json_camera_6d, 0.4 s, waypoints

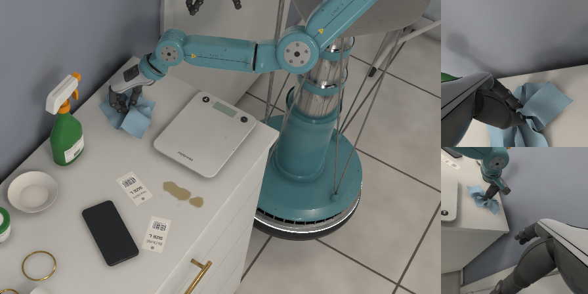R -13 -349 1838, -8 61 78, -97 13 -20, 96, tips 15 -12 123, 21 106 124, 4 106 125. L -229 -102 1785, -8 61 78, 97 -13 20, 1, tips 15 -35 126, 21 -51 126, 4 -52 126. Camera 2233, 8 -61 -78
{"right": {"position": [-0.013, -0.349, 1.838], "rotation": [0.227, 0.778, -0.586, -0.971, 0.131, -0.203], "gripper": 0.096, "thumb": [0.015, -0.012, 0.123], "index": [0.021, 0.106, 0.124], "middle": [0.004, 0.106, 0.125]}, "left": {"position": [-0.229, -0.102, 1.785], "rotation": [-0.226, -0.779, 0.585, 0.970, -0.127, 0.205], "gripper": 0.001, "thumb": [0.015, -0.035, 0.126], "index": [0.021, -0.051, 0.126], "middle": [0.004, -0.052, 0.126]}}

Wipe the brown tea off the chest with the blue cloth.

{"right": {"position": [-0.014, -0.349, 1.838], "rotation": [0.227, 0.778, -0.586, -0.971, 0.131, -0.202], "gripper": 0.096, "thumb": [0.015, -0.012, 0.123], "index": [0.021, 0.106, 0.124], "middle": [0.004, 0.106, 0.125]}, "left": {"position": [-0.229, -0.099, 1.787], "rotation": [-0.226, -0.778, 0.586, 0.971, -0.130, 0.202], "gripper": 0.000, "thumb": [0.021, -0.081, 0.100], "index": [0.017, -0.023, 0.109], "middle": [0.005, -0.037, 0.117]}}
